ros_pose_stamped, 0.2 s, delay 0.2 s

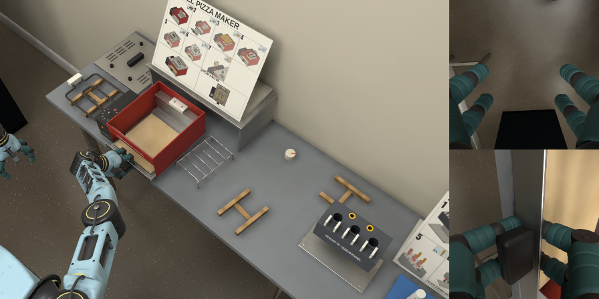R 617 51 890, 63 -18 -76, 73 -21 65, 0, tips 18 -10 124, 19 6 126, -19 7 126, -19 -10 125. L 403 305 1020, 0 0 -100, -95 32 0, 71, tips 18 44 131, 19 -43 131, -19 -43 131, -19 43 131. Base. Camera 25 -604 2237, 49 23 -84, 43 -90 1
right_pose: {position: {x: 0.6165, y: 0.0509, z: 0.8899}, orientation: {x: 0.749, y: 0.563, z: 0.209, w: 0.278}}
right_gripper: {position: 0.0000}
right_thumb: {thumb_x: 0.0184, thumb_y: -0.0100, thumb_z: 0.1243}
right_index: {index_x: 0.0186, index_y: 0.0060, index_z: 0.1261}
right_middle: {middle_x: -0.0186, middle_y: 0.0070, middle_z: 0.1260}
right_ring: {ring_x: -0.0186, ring_y: -0.0096, ring_z: 0.1250}
left_pose: {position: {x: 0.4030, y: 0.3054, z: 1.0204}, orientation: {x: 0.584, y: -0.812, z: 0.001, w: 0.000}}
left_gripper: {position: 0.0706}
left_thumb: {thumb_x: 0.0184, thumb_y: 0.0435, thumb_z: 0.1314}
left_index: {index_x: 0.0186, index_y: -0.0432, index_z: 0.1309}
left_middle: {middle_x: -0.0186, middle_y: -0.0430, middle_z: 0.1313}
left_ring: {ring_x: -0.0186, ring_y: 0.0430, ring_z: 0.1313}
base: {forward: 0.0000, left: 0.0000, turn_left: 0.000}

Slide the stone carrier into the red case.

right_pose: {position: {x: 0.6163, y: 0.0513, z: 0.8913}, orientation: {x: 0.747, y: 0.562, z: 0.213, w: 0.284}}
right_gripper: {position: 0.0084}
right_thumb: {thumb_x: 0.0184, thumb_y: -0.0151, thumb_z: 0.1247}
right_index: {index_x: 0.0186, index_y: 0.0114, index_z: 0.1266}
right_middle: {middle_x: -0.0186, middle_y: 0.0122, middle_z: 0.1267}
right_ring: {ring_x: -0.0186, ring_y: -0.0148, ring_z: 0.1255}
left_pose: {position: {x: 0.4022, y: 0.3055, z: 1.0207}, orientation: {x: 0.584, y: -0.812, z: 0.001, w: 0.000}}
left_gripper: {position: 0.0711}
left_thumb: {thumb_x: 0.0184, thumb_y: 0.0437, thumb_z: 0.1314}
left_index: {index_x: 0.0186, index_y: -0.0436, index_z: 0.1309}
left_middle: {middle_x: -0.0186, middle_y: -0.0436, middle_z: 0.1312}
left_ring: {ring_x: -0.0186, ring_y: 0.0430, ring_z: 0.1311}
base: {forward: 0.0000, left: 0.0003, turn_left: 0.000}
